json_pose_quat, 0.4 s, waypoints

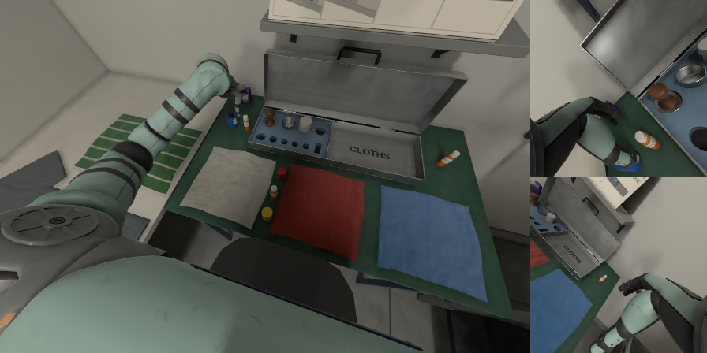R 298 -458 323, 0 0 -100, 100 0 0, 81, tips 13 -10 103, 18 89 104, 3 90 105. L 590 266 106, 0 -1 -100, -100 -5 0, 52, tips 13 -7 105, 18 -71 105, 3 -71 105. Base. Head 17 54. Camera 128 20 542, 44 17 -88, 29 -96 -4
{"right": {"position": [0.298, -0.458, 0.323], "rotation": [0.002, -0.707, -0.707, 0.000], "gripper": 0.081, "thumb": [0.013, -0.010, 0.103], "index": [0.018, 0.089, 0.104], "middle": [0.003, 0.090, 0.105]}, "left": {"position": [0.590, 0.266, 0.106], "rotation": [0.002, 0.723, -0.690, 0.002], "gripper": 0.052, "thumb": [0.013, -0.007, 0.105], "index": [0.018, -0.071, 0.105], "middle": [0.003, -0.071, 0.105]}, "base": [0.000, 0.000, 0.000], "head": [0.298, 0.950]}

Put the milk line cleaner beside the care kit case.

{"right": {"position": [0.297, -0.458, 0.324], "rotation": [0.001, -0.707, -0.707, 0.000]}, "left": {"position": [0.592, 0.320, 0.082], "rotation": [0.001, 0.740, -0.673, 0.000]}, "head": [0.297, 0.950]}
